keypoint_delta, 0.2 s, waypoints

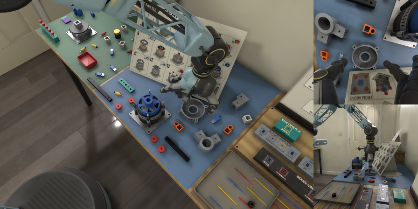R 128 676 417, 0 100 -1, -81 1 59, 104, tips 0 -65 176, 30 125 157, 0 62 178, -30 125 157. Camera 746, -2 86 52, 100 2 0

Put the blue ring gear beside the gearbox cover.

R480430500477500517523500483t500512500i500500500m500482496r500500500
